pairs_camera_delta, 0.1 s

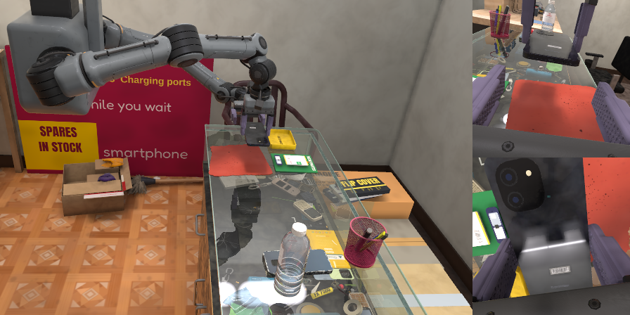R 64 -89 1438, -9 86 50, -99 -3 -14, 75. L 47 -137 1559, 10 51 -86, -99 -2 -13, 94. Base. Camera 1723, 9 -86 -50

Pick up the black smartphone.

R: position x=+0 y=+0 z=-2 rotation rx=-0.1 ry=+0.0 rz=+0.0 grip=-6 | L: position x=+0 y=+1 z=-1 | base forward=+0 left=-2 turn_left=+0.0
